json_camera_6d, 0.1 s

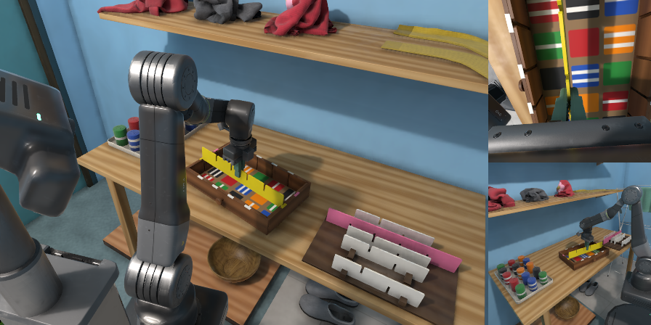R -16 34 1077, -4 78 62, 67 -44 60, 3. Base. Camera 768, 1 -80 -60
{"arm": {"position": [-0.016, 0.034, 1.077], "rotation": [-0.746, -0.436, 0.504, 0.665, -0.442, 0.601], "gripper": 0.003}, "base": [0.000, 0.000, 0.000]}

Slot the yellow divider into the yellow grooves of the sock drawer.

{"arm": {"position": [-0.016, 0.043, 1.084], "rotation": [-0.746, -0.421, 0.516, 0.665, -0.439, 0.604], "gripper": 0.000}, "base": [0.000, 0.000, 0.000]}
